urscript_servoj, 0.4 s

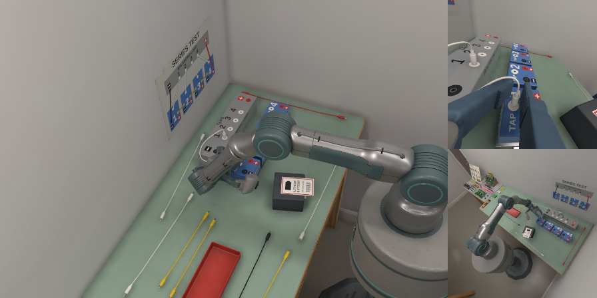R joints -16 78 67 -62 80 -33, 652 -44 98, -3 -91 -41, -100 3 -1, 18. Torso joints 313. Camera -12 893 1447, 41 -52 -75, -83 -56 -7
servoj([-0.2835, 1.3579, 1.1757, -1.0803, 1.3926, -0.5756])
rq_move(203)
set_torso([0.313])

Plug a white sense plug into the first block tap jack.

servoj([-0.2813, 1.3583, 1.1703, -1.0715, 1.3875, -0.5838])
rq_move(254)
